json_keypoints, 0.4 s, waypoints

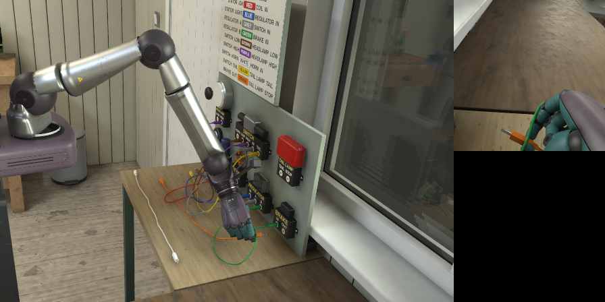R 539 -396 49, 42 -19 -89, -43 -90 -1, 0, tips 18 35 107, 19 55 109, 6 45 63, -10 43 56, -22 42 51. Base. Camera -85 -1220 742, 49 78 -39, 86 -50 7
{"arm": {"points": [489.2, -373.0, 156.0, 543.7, -386.6, 49.5, 535.1, -404.7, 49.3], "thumb": [18.1, 34.9, 106.7], "index": [18.6, 55.0, 108.6], "middle": [6.4, 44.9, 63.2], "ring": [-10.1, 43.1, 56.4], "little": [-22.2, 41.7, 51.4]}, "base": [0.0, 0.0, 0.000]}

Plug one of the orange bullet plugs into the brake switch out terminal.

{"arm": {"points": [513.6, -392.3, 147.2, 571.7, -389.3, 41.7, 568.7, -409.1, 41.4], "thumb": [18.1, 43.0, 102.6], "index": [20.5, 46.1, 103.8], "middle": [6.4, 44.9, 63.1], "ring": [-10.1, 43.1, 55.4], "little": [-21.7, 41.7, 52.2]}, "base": [0.1, 0.0, 0.000]}
